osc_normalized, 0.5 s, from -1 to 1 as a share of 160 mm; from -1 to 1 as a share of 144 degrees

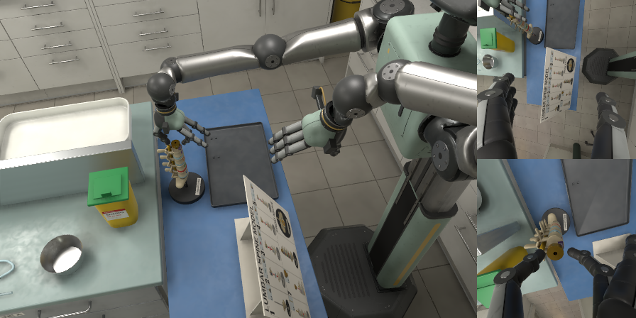R 732 -147 284, -1 -1 -100, -99 17 1, 36, tips 0 -28 145, 23 102 129, 0 25 146, -23 101 131. L 393 147 541, 25 -26 -93, -97 -4 -25, 126, tips 0 76 145, 23 -74 147, 0 -74 147, -23 -74 147. Base. Camera 572 718 1274, -3 -61 -79, -99 10 -4

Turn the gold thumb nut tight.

[0.005, 0.004, -0.002, 0.000, 0.000, 0.000, 0.84, 0.000, 0.035, -0.009, 0.000, -0.010, 0.006, 0.000, -0.049, -0.009, 0.000, -0.011, 0.008, 0.000, 0.000, 0.000, 0.000, 0.000, 0.000, -1.00, 0.000, 0.000, 0.000, 0.000, 0.000, 0.000, 0.000, 0.000, 0.000, 0.000, 0.000, 0.000, 0.000, 0.000, 0.000]
